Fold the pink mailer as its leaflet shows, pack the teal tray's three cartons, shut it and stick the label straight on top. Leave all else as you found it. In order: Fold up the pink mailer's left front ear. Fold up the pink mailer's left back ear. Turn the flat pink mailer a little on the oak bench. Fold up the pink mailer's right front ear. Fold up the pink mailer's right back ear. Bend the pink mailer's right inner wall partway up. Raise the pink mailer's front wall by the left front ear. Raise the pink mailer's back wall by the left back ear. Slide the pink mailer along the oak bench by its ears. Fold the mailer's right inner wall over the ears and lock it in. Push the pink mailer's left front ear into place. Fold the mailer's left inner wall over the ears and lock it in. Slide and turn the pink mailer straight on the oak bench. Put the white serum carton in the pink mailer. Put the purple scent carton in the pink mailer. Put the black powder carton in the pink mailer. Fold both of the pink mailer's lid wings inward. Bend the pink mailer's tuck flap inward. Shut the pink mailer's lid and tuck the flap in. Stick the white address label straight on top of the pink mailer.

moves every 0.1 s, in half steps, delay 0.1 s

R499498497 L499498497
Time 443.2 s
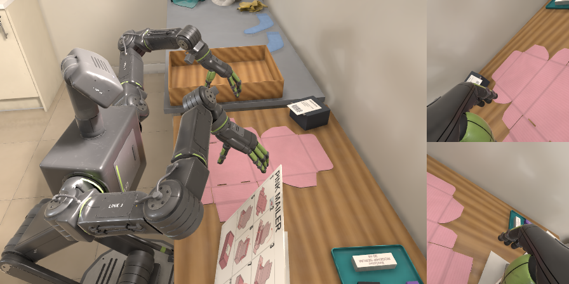C539 R515668429500600500599500486096t515488623i521606624m504606625r487607622l472604602e478633358 L503667522501600500401501513096t515512623i521394624m504394625r487393622l472396602e420641569

R499496497 L499494497
R499486497e502488501 L499486497e500488500
R499472497e502474501 L500474500e500474500
R501462498e501462503 L501462498e500464500
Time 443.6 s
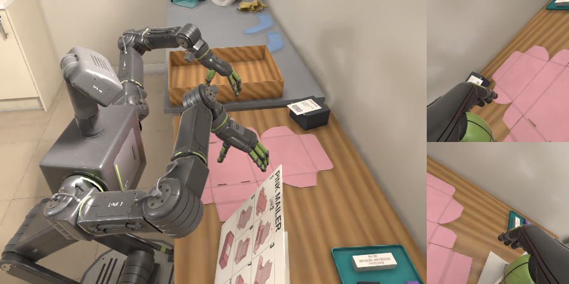C539 R515666429500600500599500486096t515488623i521606624m504606625r487607622l472604602e478632358 L503665522501600500401501513096t515512623i521394624m504394625r487393622l472396602e420640569

R498454499e499456502 L499452497e501458498
R498448499e498454503 L499446497e501456498
R499452497e499458502 L499450497e500460500
R499462497e502462501 L499462497e500464500
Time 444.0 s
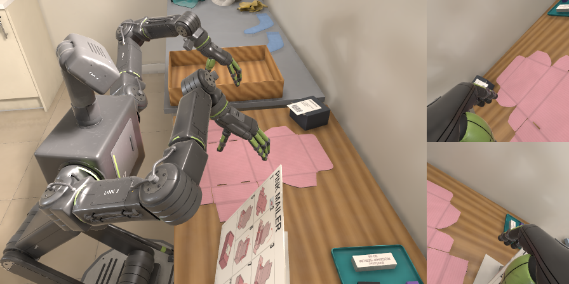C539 R515656429500600500599500486096t515488623i521606624m504606625r487607622l472604602e478622358 L503655522501600500401501513096t515512623i521394624m504394625r487393622l472396602e420630569

R499462497e502462501 L499462497e499464502
R499460497e502460501 L499458497e500462500
R498458499e501458503 L499456497e500460500
R498458499e501458503 L499458497e500460500
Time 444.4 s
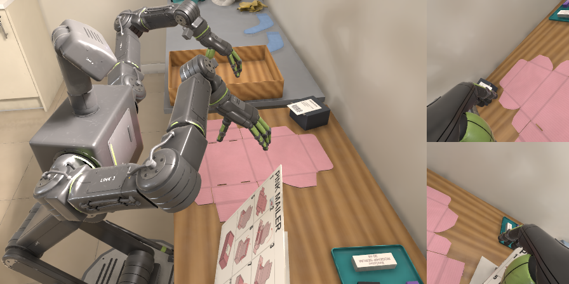C539 R516647429500600500599500486096t515488623i521606624m504606625r487607622l472604602e478614358 L503646522501600500401501513096t515512623i521394624m504394625r487393622l472396602e420622569

R498458499e501460503 L498458499e500462500
R499460497e500460500 L498460499e500462500
R499460497e500460500 L499458497e500462500
R499460497e502460501 L499460497e500462500
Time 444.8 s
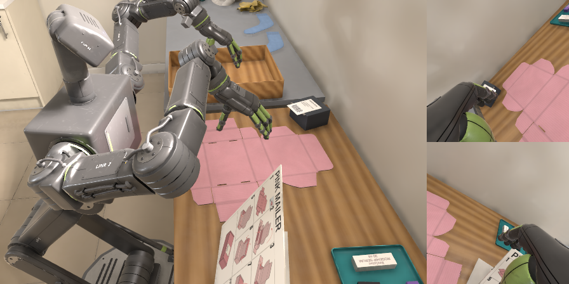C539 R516638429500600500599500486096t515488623i521606624m504606625r487607622l472604602e478605358 L503638522501600500401501513096t515512623i521394624m504394625r487393622l472396602e420613569

R498458499e502460501 L499458497e500460500
R498458499e501458503 L499456497e500460500
R498464499e502462501 L498462499e499462502
R498474496e503468499 L498474499e496470502
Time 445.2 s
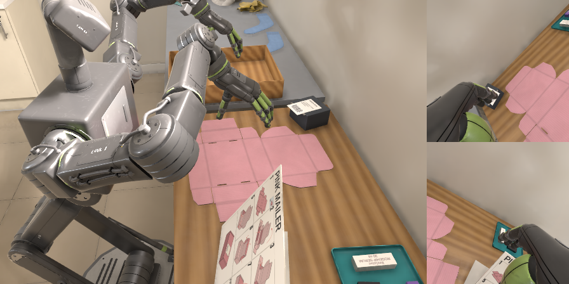C539 R516630429500600500599500486096t515488623i521606624m504606625r487607622l472604602e478596358 L503629522501600500401501513096t515512623i521394624m504394625r487393622l472396602e420604569

hold
R499496497
R498498499
L497494498
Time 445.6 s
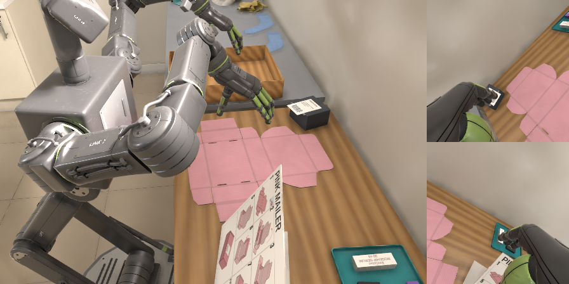C539 R516628429500600500599500486096t515488623i521606624m504606625r487607622l472604602e478592358 L504627522501600500401501513096t515512623i521394624m504394625r487393622l472396602e420600569

hold
hold
B498503499
B495510497
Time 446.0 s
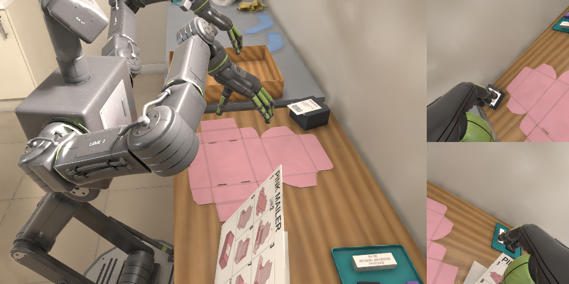C539 R516628429500600500599500486096t515488623i521606624m504606625r487607622l472604602e478592358 L503627522501600500401501513096t515512623i521394624m504394625r487393622l472396602e420600569

B491519495
B488528493
B484536491
B481543489
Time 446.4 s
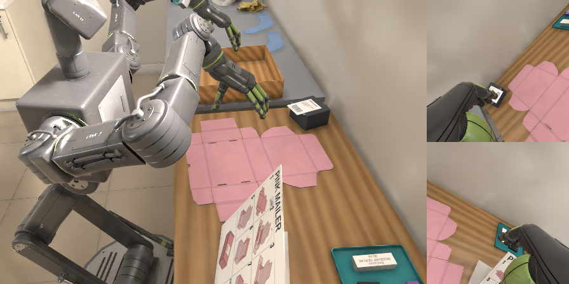C539 R512627436500600500599500484096t515488623i521606624m504606625r487607622l472604602e474592365 L502626529501600500401501515096t515512623i521394624m504394625r487393622l472396602e419600577

B478548487
B476552486
B475555486
B475557485
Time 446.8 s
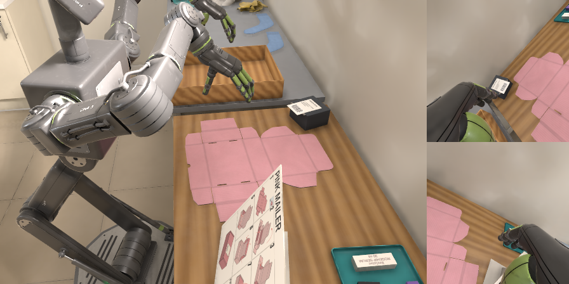C539 R505627456500600500598500480096t515488623i521606624m504606625r487607622l472604602e465592384 L499627549501600500402501519096t515512623i521394624m504394625r487393622l472396602e418600598

B474558485
B474557485
B475555486
B477551487
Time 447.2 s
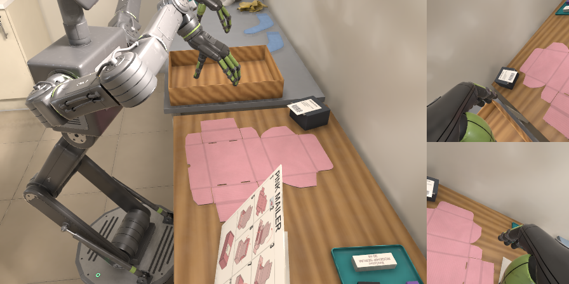C539 R498627479500600500597500476096t515488623i521606624m504606625r487607622l472604602e455592409 L496627572501600500403501523096t515512623i521394624m504394625r487393622l472396602e418600624

B479547488
B481542489
B484535490
B488527492
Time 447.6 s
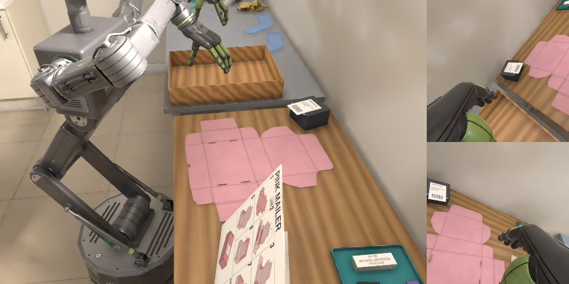C539 R493627497500600500596500472096t515488623i521606624m504606625r487607622l472604602e447592429 L494627590501600500404501527096t515512623i521394624m504394625r487393622l472396602e419600646

B491519495
B495510498
hold
hold
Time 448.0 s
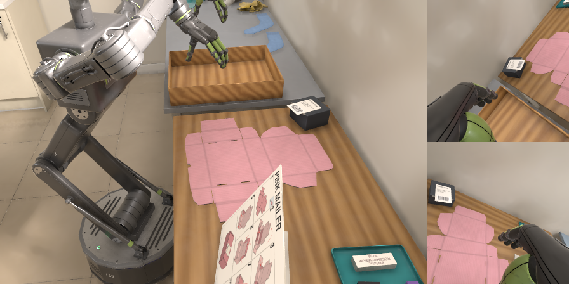C539 R492627503500600500596500471096t515488623i521606624m504606625r487607622l472604602e444592437 L494627597501600500404501528096t515512623i521394624m504394625r487393622l472396602e419600655

hold
hold
hold
hold
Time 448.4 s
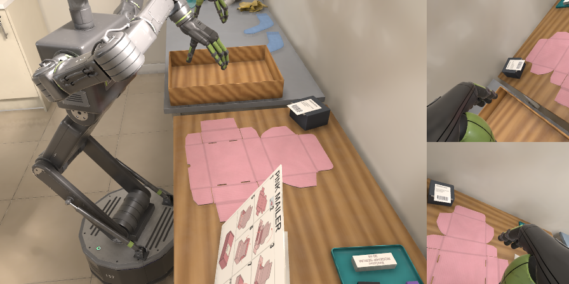C539 R492628502500600500596500471096t515488623i521606624m504606625r487607622l472604602e444592437 L494626596501600500404501528096t515512623i521394624m504394625r487393622l472396602e419600655

hold
hold
R498498496
Li499500500m500505500r500501500
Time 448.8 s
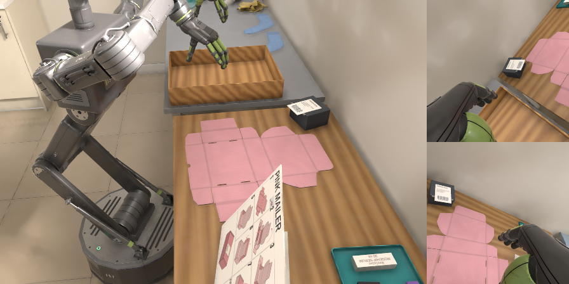C539 R492627502500600500596500471096t515488623i521606624m504606625r487607622l472604602e444592438 L494627596501600500404501528096t515512623i521394624m504394625r487393622l472396602e419600655

Li497500500m500529496r500518501l500505503
Li496500500m501553477r501547490l503533506
Li495500500m502551460r502562461l507560489
Lm502530456r502543450l507556460
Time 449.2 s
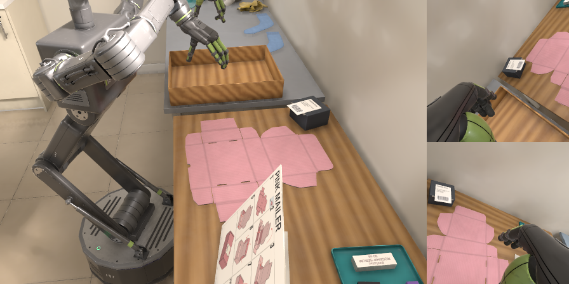C539 R492627503500600500596500471096t515488623i521606624m504606625r487607622l472604602e444592438 L494627596501600500404501528081t515512623i518395624m505438611r488430617l474419609e419600655

Lr501516459l502528455
Ll501505473
Lr501500494
L499500497t500496501i500508501m500500499r501500497l501499495
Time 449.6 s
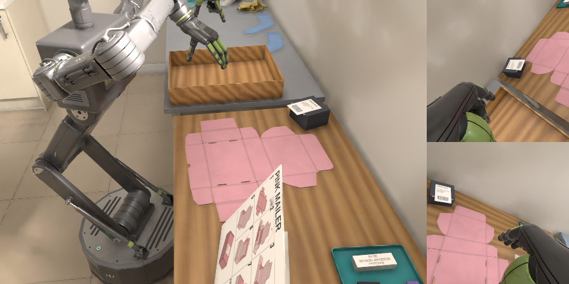C539 R492627503500600500596500471096t515488623i521606624m504606625r487607622l472604602e444592438 L494627596501600500404501528072t515512623i515395624m506456575r489459568l478462564e419600655

L500514481498506499500t500488501i500517498
L501534461498514496500t500487501i500516496r500500499
L503550443498522496500t500488498i500515486
L505558432498526496500t500490493i501511485
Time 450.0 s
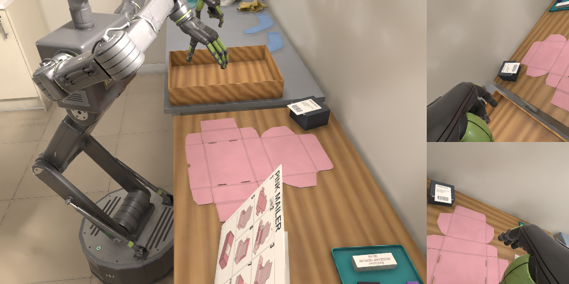C539 R492627503500600500596500471096t515488623i521606624m504606625r487607622l472604602e444592438 L495632591502600499406503535050t515500624i515413621m506456575r490459566l479461560e421602655

L505562428498528496500t500488485i500504492
L505564428496528495500t501490485i501502496e559538497
L506562430496526495500t500496491e544502490
L506556435496524495500t499499499i500501499e531450477
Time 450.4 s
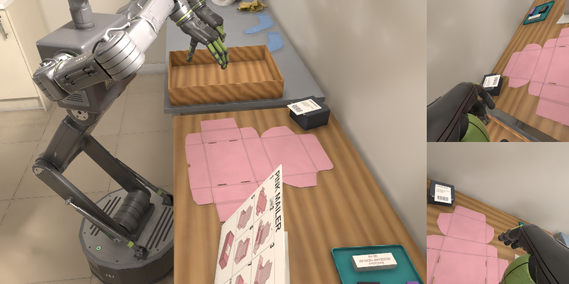C539 R492627503500600500596500471096t515488623i521606624m504606625r487607622l472604602e444592438 L497646575504600496416506554031t516485609i516422609m506456575r490460566l479461559e434609655

L504556434496524495500t500494500i501506498m500500498r500500498l500500499e536434469
L505558432496524495500t500498498i500500499m500500499r499500500l500501500
L506564430496526495500i500499500r500500501
L506566430496528495500m500500501l500500501
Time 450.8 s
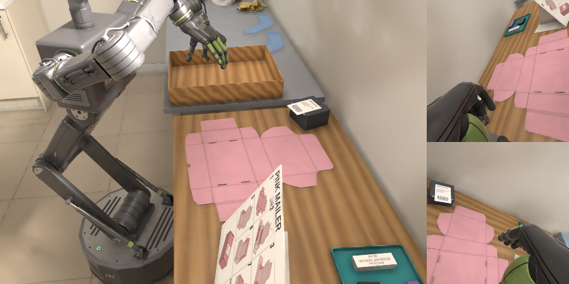C539 R492627502500600500596500471096t515488623i521606624m504606625r487607622l472604602e444592438 L498660561506600493428509568027t516482608i516424607m506456573r490460565l479461559e443597649

L500568432496528495500
L492570434496528495500
L481572441496528495500
L470574446497528498500
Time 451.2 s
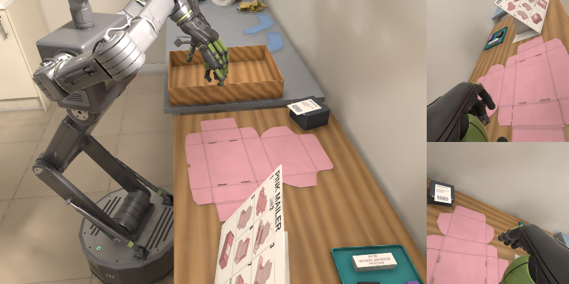C539 R492627502500600500596500471096t515488623i521606624m504606625r487607622l472604602e444592438 L497676546507599490444512582029t516484607i516423608m506456574r490460566l478461560e460595637

L463576453498526499500
L455576460499526497500e551560468
L455568467499524497500e543546466
L462556474498518499500e539518456
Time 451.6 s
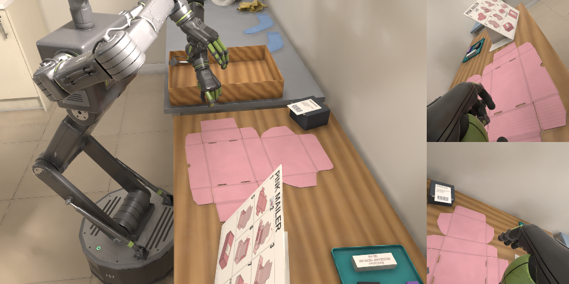C539 R492628503500600500596500471096t515488623i521606624m504606625r487607622l472604602e444592438 L489693536505599488462513592029t516484607i516423608m506456574r490460566l478461560e473607630

L469548478498514499500e540492440
L471544479500514500500e541480424
L471542479500514500500e540476410
L475532484500512500500e532478416
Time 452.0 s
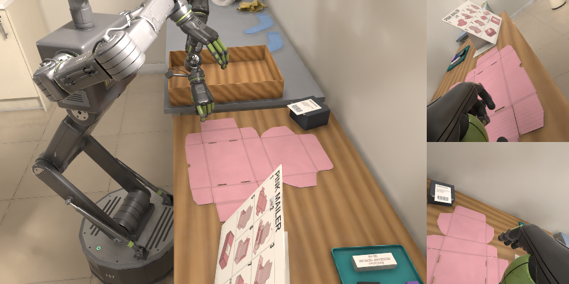C539 R492627502500600500596500471096t515488623i521606624m504606625r487607622l472604602e444592438 L482704532504599487473513595029t516484607i516423608m506456574r490460566l478461560e482608617

L485514490e515488453
L495500497498502499500e503496488
hold
hold
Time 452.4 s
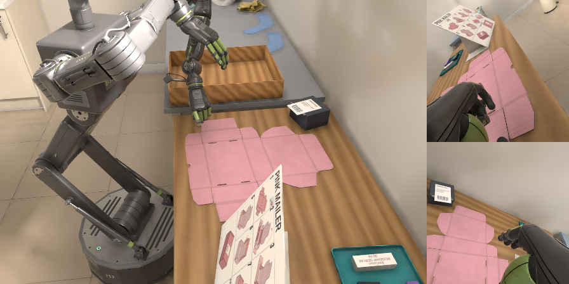C539 R492627502500600500596500471096t515488623i521606624m504606625r487607622l472604602e444592438 L480707530503599486478514596029t516484607i516423608m506456574r490460566l479461560e486605606

hold
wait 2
L497498498
hold
hold
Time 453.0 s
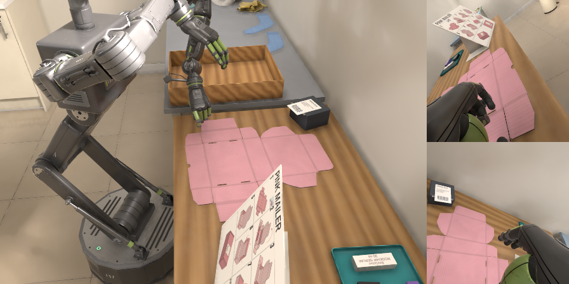C539 R492627502500600500596500471096t515488623i521606624m504606625r487607622l472604602e444592438 L480707530503599486478514596029t516484607i516423608m506456574r490460566l479461560e486605606

hold
R497500501
R495502504503500502500
R492508509507498507500
R488514516514496511500e502506494
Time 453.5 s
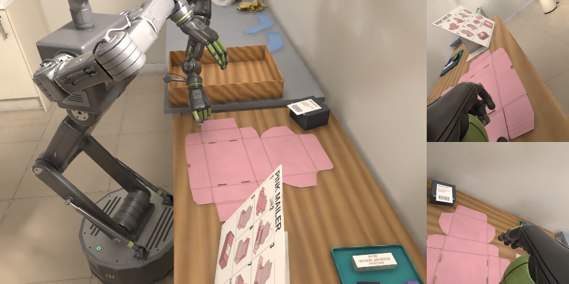C539 R492628503498600502596502471096t515488623i521606624m504606625r487607622l472604602e444592438 L479707530503599486478514596029t516484607i516423608m506456574r490460566l478461560e486605606

R483518523519496514500e500506493
R477520528522496518500e503512495
R472522537528496523500e504518493
R468520544533496526500e505520492 L498496499
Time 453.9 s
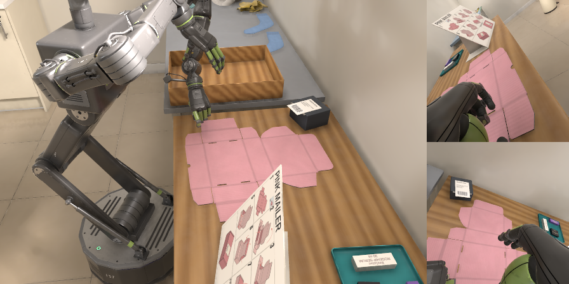C539 R488633510485598516595518476096t515488623i521606624m504606625r487607622l472604602e445594437 L479707530503599486478514596029t516484607i516423608m506456574r490460566l479461560e486605606

R465516549538498529500e505522492
R461510554542500534500e505524492
R459502557548502537500e505528489
R457490560553504540500e504530486
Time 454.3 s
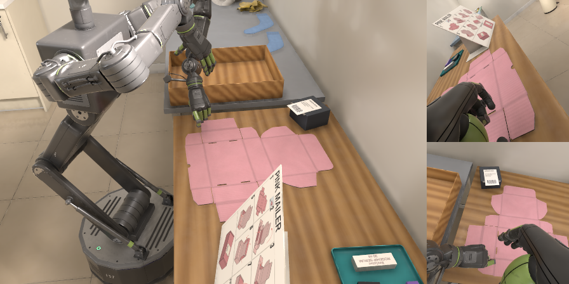C539 R479636523464582544588546487096t515488623i521606624m504606625r487607622l472604602e446599435 L480707530503599486478514596029t516484607i516423608m506456574r490460566l479461560e486605606

R460474560557508545500e504534486
R467460560560512552500e504538486
R478446554562518556500e503536488
R492434547563522558500e501538484
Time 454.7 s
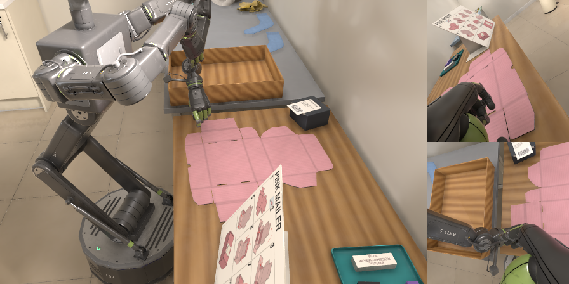C539 R471628537446539574565575508096t515488623i521606624m504606625r487607622l472604602e447605433 L480707530503599486478514596029t516484607i516423608m506456574r490460566l479461560e486605606

R509424534565528562500e499540483
R530418519564532567500e500544486
R553420503564534571500e498546485
R577426487561538576500e499548487
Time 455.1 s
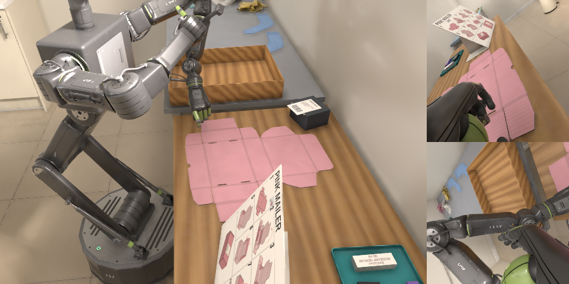C539 R476609545461475589530588538096t515488623i521606624m504606625r487607622l472604602e447613430 L479707530503599486478514596029t516484607i516423608m506456574r490460566l479461560e486605606

R597442469559542579500e495548485
R613464453557544583500e494548487
R622492437552546587500e494546487
R628522425550546590500e490548486
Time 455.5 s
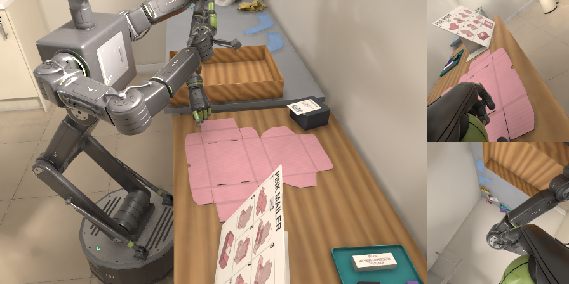C539 R501597536518432571497572570096t515488623i521606624m504606625r487607622l472604602e446623427 L479707530503599486478514596029t516484607i516423608m506456574r490460566l479461560e486604606

R624554415546544593500e490544489
R612584412541542592500e487542487
R597614410537542594500
R574636417535540595500
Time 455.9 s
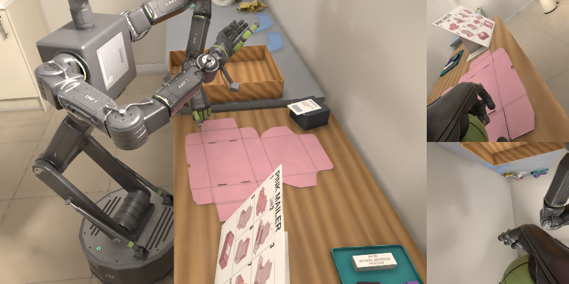C539 R530612516581451532486536592096t515488623i521606624m504606625r487607622l472604602e444632424 L480707530503599486478514596029t516484607i516423608m506456574r490460566l479461560e486604606

R549650422530536595500e487542494
R529658428525534591500
R510660431522534589500e489532498
R492656434518532587500e491528499
